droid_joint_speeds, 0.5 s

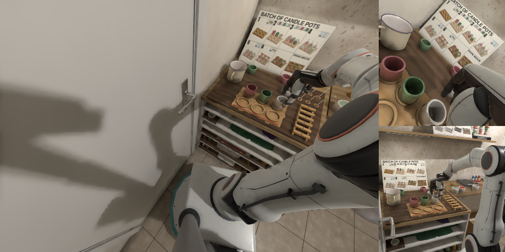R joints 31 -1 113 14 42 -51, 566 -218 94, 1 0 -100, 99 -12 1, 47, tips 21 20 177, 21 113 178, 9 62 105, -14 57 94, -30 55 84. Torso joints 377. Camera 7 170 578, 50 11 -86, 21 -98 0

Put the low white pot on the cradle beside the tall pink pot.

[0.02, 0.48, -0.66, -0.05, 0.29, -0.21, 0.66, 0.000, 0.000, 0.000, 0.000, 0.000, 0.000, 0.000, 0.000, 0.000, 0.000, 0.000, 0.000, 0.000, 0.000, 0.000, 0.000]
